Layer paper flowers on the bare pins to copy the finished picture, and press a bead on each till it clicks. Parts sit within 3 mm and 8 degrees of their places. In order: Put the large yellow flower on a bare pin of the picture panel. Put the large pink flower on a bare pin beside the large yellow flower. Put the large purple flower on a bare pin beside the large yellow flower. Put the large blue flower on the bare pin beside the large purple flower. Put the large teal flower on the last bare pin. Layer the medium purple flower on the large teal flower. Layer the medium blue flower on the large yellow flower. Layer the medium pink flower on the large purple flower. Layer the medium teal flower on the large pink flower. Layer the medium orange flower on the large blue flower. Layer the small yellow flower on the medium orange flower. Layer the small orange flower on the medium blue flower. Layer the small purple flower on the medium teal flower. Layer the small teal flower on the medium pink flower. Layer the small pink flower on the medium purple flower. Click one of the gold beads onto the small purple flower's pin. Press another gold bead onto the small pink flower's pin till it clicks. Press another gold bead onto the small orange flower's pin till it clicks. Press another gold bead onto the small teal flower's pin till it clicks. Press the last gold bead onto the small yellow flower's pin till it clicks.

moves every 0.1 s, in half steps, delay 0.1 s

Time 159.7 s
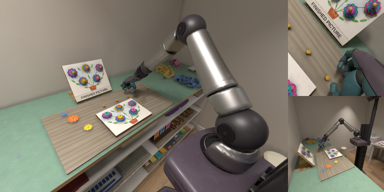C534 R482626444500600500410500544021t516522607i517572607m507544574r490540566l479539559e542515379

R503502499
hold
R501500498
hold
hold
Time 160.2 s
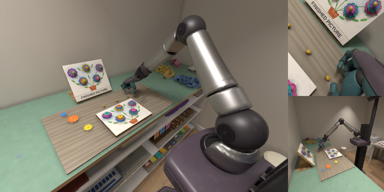C534 R482626444500600500410500544021t516522607i517572607m507544574r490540566l479539559e542515379

R501510498t501505499i500495500
R501522498
R501532498
R501534498t500499500i500499500e507524518
R501534498t500500499i500498499m500500499
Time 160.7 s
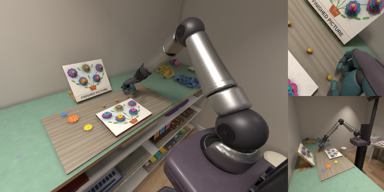C534 R481630444500600500410500544014t517526606i517567608m507544574r490540566l479539559e542518381

R502532496t500501500i500499500m499500500
R503524499t500501500i500498500
R503516499t500501501i500500501m500500501
hold
